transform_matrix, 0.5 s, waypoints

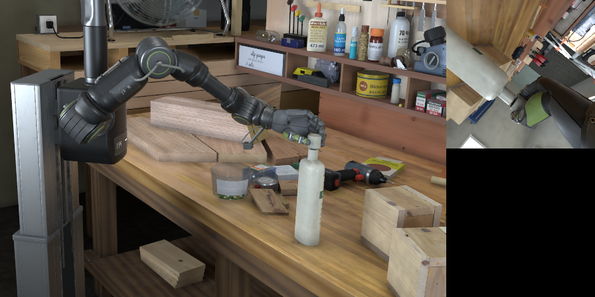R 657 -28 284, 59 -79 -16, 79 61 -5, 28, tips 16 30 113, 24 75 114, 6 72 115, -11 69 111, -28 71 99. Camera 701 -1643 731, -17 94 -29, 98 18 3
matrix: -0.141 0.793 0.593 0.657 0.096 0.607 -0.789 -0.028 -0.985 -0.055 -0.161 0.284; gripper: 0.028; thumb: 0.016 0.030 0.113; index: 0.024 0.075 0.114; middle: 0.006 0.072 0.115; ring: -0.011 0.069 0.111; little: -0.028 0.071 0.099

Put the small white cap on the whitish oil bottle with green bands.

matrix: -0.142 0.793 0.593 0.657 0.095 0.607 -0.789 -0.028 -0.985 -0.055 -0.162 0.262; gripper: 0.013; thumb: 0.018 0.049 0.106; index: 0.024 0.068 0.113; middle: 0.006 0.059 0.111
